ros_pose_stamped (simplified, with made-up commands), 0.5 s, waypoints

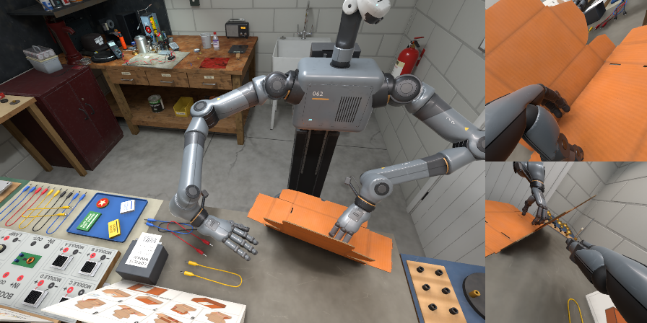R 567 -319 76, 11 32 -94, 32 89 34, 28, tips 57 103 74, 33 142 96, 6 153 101, -22 144 97. L 456 54 37, 5 -5 -100, -80 60 -6, 61, tips 17 -8 124, 27 -86 125, 6 -86 125, -16 -86 121. Base. Camera 920 -190 831, -70 -15 -70, -16 99 -4
right_pose: {position: {x: 0.5671, y: -0.3192, z: 0.0755}, orientation: {x: 0.169, y: 0.971, z: 0.169, w: 0.029}}
right_gripper: {position: 0.0282}
right_thumb: {thumb_x: 0.0575, thumb_y: 0.1030, thumb_z: 0.0738}
right_index: {index_x: 0.0333, index_y: 0.1424, index_z: 0.0962}
right_middle: {middle_x: 0.0056, middle_y: 0.1530, middle_z: 0.1014}
right_ring: {ring_x: -0.0219, ring_y: 0.1443, ring_z: 0.0973}
left_pose: {position: {x: 0.4560, y: 0.0537, z: 0.0374}, orientation: {x: -0.446, y: 0.895, z: -0.031, w: 0.010}}
left_gripper: {position: 0.0614}
left_thumb: {thumb_x: 0.0172, thumb_y: -0.0078, thumb_z: 0.1236}
left_index: {index_x: 0.0271, index_y: -0.0856, index_z: 0.1248}
left_middle: {middle_x: 0.0056, middle_y: -0.0860, middle_z: 0.1246}
left_ring: {ring_x: -0.0161, ring_y: -0.0862, ring_z: 0.1209}
base: {forward: 0.0000, left: 0.0000, turn_left: 0.000}

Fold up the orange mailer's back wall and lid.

right_pose: {position: {x: 0.5687, y: -0.3257, z: 0.0947}, orientation: {x: 0.163, y: 0.971, z: 0.171, w: 0.027}}
right_gripper: {position: 0.0284}
right_index: {index_x: 0.0332, index_y: 0.1425, index_z: 0.0961}
right_middle: {middle_x: 0.0056, middle_y: 0.1526, middle_z: 0.1010}
right_ring: {ring_x: -0.0221, ring_y: 0.1443, ring_z: 0.0974}
left_pose: {position: {x: 0.4537, y: 0.0142, z: 0.0071}, orientation: {x: -0.445, y: 0.895, z: -0.030, w: 0.012}}
left_gripper: {position: 0.0615}
left_thumb: {thumb_x: 0.0173, thumb_y: -0.0082, thumb_z: 0.1236}
left_index: {index_x: 0.0270, index_y: -0.0852, index_z: 0.1243}
left_middle: {middle_x: 0.0056, middle_y: -0.0861, middle_z: 0.1243}
left_ring: {ring_x: -0.0158, ring_y: -0.0859, ring_z: 0.1209}
